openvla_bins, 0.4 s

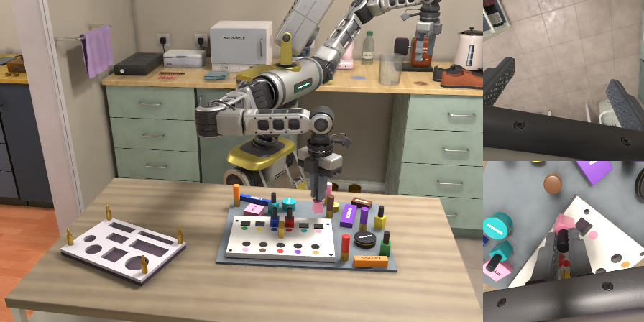R 205 88 1321, 2 91 41, 68 29 -67, 13. L 668 -388 1801, 2 91 42, 61 -34 71, 110. Base. Camera 738, -2 -91 -42

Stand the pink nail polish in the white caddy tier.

129 147 109 130 167 146 21 128 128 128 128 128 128 255 128 128 128
